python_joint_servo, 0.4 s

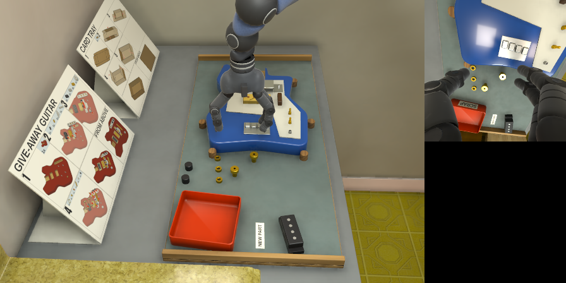R joints 121 28 -120 101 -71 24 -44, 782 -143 119, -1 1 -100, -92 -40 0, 97, tips 0 -65 177, 15 55 178, -15 53 178. Torso joints 547. Base. Camera 490 762 911, 29 -68 -67, -93 -35 -5
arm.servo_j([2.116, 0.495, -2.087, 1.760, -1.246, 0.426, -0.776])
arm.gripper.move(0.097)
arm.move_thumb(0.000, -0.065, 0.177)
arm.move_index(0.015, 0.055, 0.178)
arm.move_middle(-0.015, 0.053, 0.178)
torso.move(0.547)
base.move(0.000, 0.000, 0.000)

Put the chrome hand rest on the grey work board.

arm.servo_j([2.105, 0.559, -2.079, 1.749, -1.291, 0.407, -0.549])
arm.gripper.move(0.066)
arm.move_thumb(0.000, -0.050, 0.177)
arm.move_index(0.015, 0.036, 0.178)
arm.move_middle(-0.015, 0.038, 0.178)
